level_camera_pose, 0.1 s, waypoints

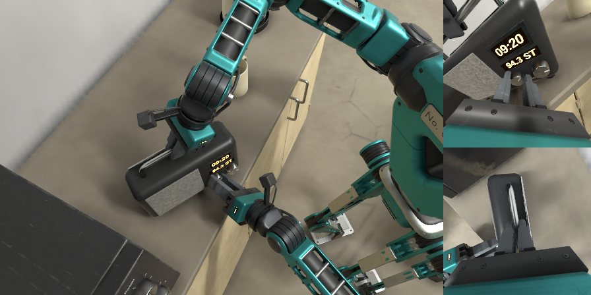R -154 541 323, -46 89 -2, -51 -25 82, 12. L -75 667 301, -68 22 70, 62 69 38, 27. Camera 723, -9 86 51, 99 10 0
R461635331454589498449475582012 L481667325432522570562569538027

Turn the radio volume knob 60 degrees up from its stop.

R461636331454589498449475582000 L481667325431522569561569538000
